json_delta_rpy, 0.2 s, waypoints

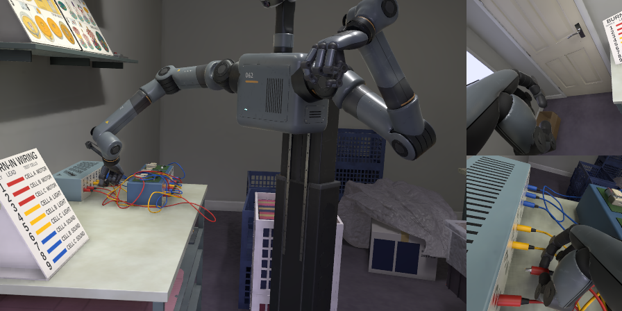R 348 -653 856, 26 -24 -93, -87 -48 -12, 0, tips 17 34 108, 25 54 109, 6 45 64, -14 43 56. L 392 440 1296, 20 -2 -98, -97 11 -20, 10, tips 18 -28 107, 26 -65 109, 6 -44 75, -13 -40 67. Base. Camera 1235 1110 1307, -66 -74 -16, -75 66 4

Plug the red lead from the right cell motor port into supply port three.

{"right": {"position": {"x": 10.0, "y": -9.7, "z": -4.0}, "rotation": {"roll": -0.6, "pitch": -0.9, "yaw": -3.0}, "thumb": {"thumb_x": 3.0, "thumb_y": 12.0, "thumb_z": -6.0}, "index": {"index_x": -1.0, "index_y": -10.0, "index_z": -7.0}, "middle": {"middle_x": 0.0, "middle_y": 0.0, "middle_z": 0.8}, "ring": {"ring_x": 0.2, "ring_y": -0.8, "ring_z": 0.5}}, "left": {"position": {"x": 0.4, "y": -0.7, "z": 0.7}, "grip": 0.10, "thumb": {"thumb_x": -0.3, "thumb_y": -0.4, "thumb_z": -0.6}, "index": {"index_x": 0.4, "index_y": 0.1, "index_z": -0.1}, "middle": {"middle_x": 0.0, "middle_y": -0.2, "middle_z": 0.7}, "ring": {"ring_x": -0.4, "ring_y": -0.7, "ring_z": -0.5}}, "base": {"forward": 0.2, "left": 0.0, "turn_left": 0.0}}
